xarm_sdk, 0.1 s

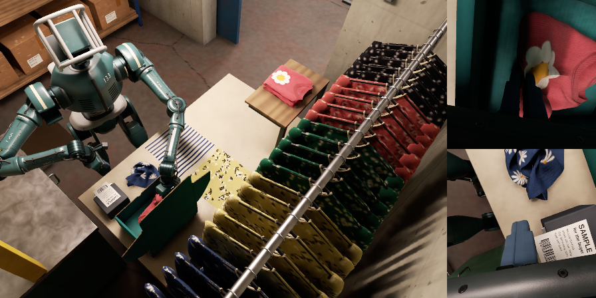R 333 -133 181, 1 34 -94, 100 0 1, 0. L 603 19 68, 17 -18 -97, 15 -97 21, 6. Base. Camera 1229 -206 1501, -41 35 -84, 62 78 3
right.set_servo_cartesian([332.6, -133.2, 181.4, 179.2, -19.9, 90.4])
right.set_gripper_position(0)
left.set_servo_cartesian([603.2, 18.7, 68.4, 167.8, -7.8, 10.8])
left.set_gripper_position(49)
base.move(0.0, 0.0, 0.0)

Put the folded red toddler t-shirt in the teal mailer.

right.set_servo_cartesian([332.7, -133.2, 181.7, 179.2, -19.9, 90.4])
left.set_servo_cartesian([603.3, 20.8, 67.6, 168.9, -7.5, 10.1])
left.set_gripper_position(56)
base.move(0.0, 0.1, 0.0)
